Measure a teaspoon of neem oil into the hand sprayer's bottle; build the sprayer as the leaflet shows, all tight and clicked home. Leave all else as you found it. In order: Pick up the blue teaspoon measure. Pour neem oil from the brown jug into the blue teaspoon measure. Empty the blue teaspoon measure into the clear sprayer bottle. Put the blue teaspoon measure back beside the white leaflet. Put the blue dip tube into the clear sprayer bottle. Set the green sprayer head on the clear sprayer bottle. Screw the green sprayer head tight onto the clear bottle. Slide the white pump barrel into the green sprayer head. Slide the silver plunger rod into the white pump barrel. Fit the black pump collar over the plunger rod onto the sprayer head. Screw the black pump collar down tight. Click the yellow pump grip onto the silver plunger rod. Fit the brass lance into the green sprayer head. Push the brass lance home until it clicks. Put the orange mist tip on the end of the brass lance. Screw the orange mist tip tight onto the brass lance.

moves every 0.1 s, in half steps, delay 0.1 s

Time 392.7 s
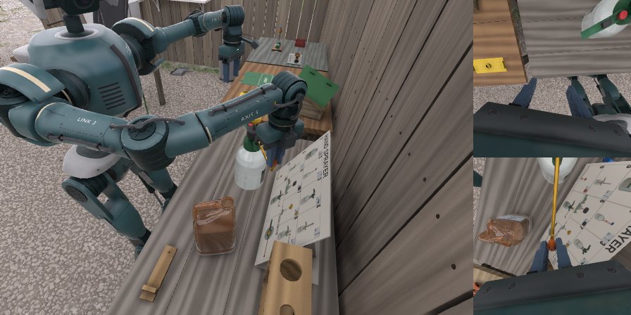C542 R527613368500600500587500549016e460573336 L495604477499600502448501414059e457571536

R500502500500598500500
R501502499500598500500
R500502500499598499500
R500502500499600499500
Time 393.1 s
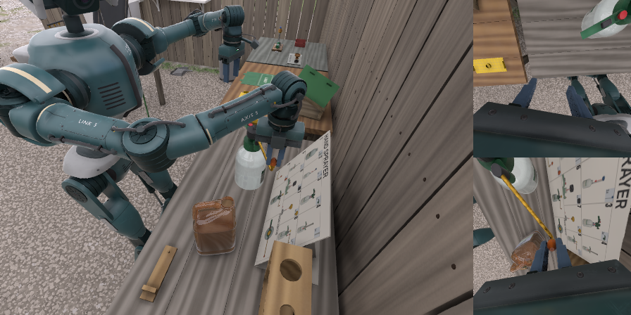C542 R527613368500600500596500472016e460575336 L495604477499600502448501414059e457571536

R500502500500598500500
R500502500500598500500
R500502500499598499500
R500502500499598499500
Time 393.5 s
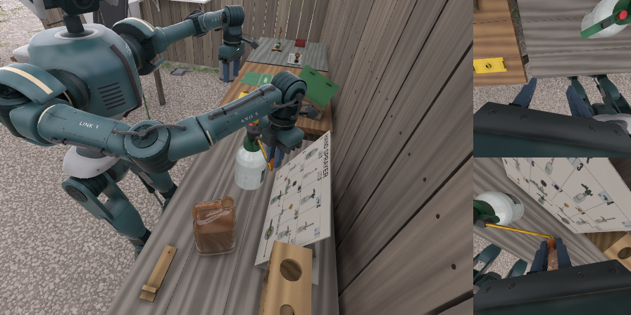C542 R527613368500600500554500416016e461577337 L495604477499600502448501414059e457571536

R500502500499598499500
R500502500500598500500
R500502500500598500500
R500500500499598499500
